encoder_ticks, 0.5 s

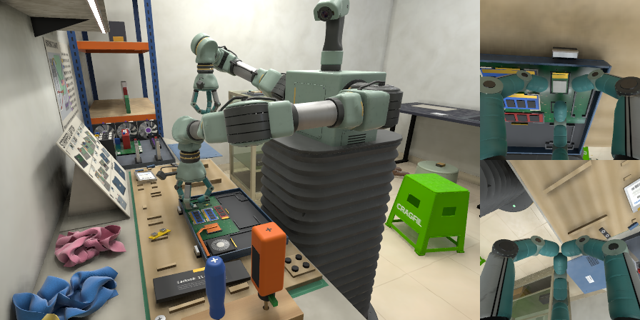R joints 129 62 -104 127 -103 118 -96, 349 -290 275, 0 0 -100, 50 -86 0, 5, tips 0 -10 133, 9 5 133, -9 6 133. L joints 89 4 -104 86 -117 90 -2, 480 -53 36, 1 0 -100, 54 -84 1, 33, tips 0 25 133, 22 -12 133, -21 -12 133. Torso joints 331. Base. Camera 657 737 467, -37 -87 -33, -92 40 0
3511,2749,865,3491,873,3386,961,5,0,-10,133,9,5,133,-9,6,133,3065,2090,860,3021,721,3069,2026,33,0,25,133,22,-12,133,-21,-12,133,331,0,0,2048

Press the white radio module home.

3511,2749,865,3491,873,3386,961,5,0,-10,133,9,5,133,-9,5,133,3064,2088,860,3010,728,3071,2015,0,0,11,131,6,-3,129,-6,-4,129,331,0,0,2048
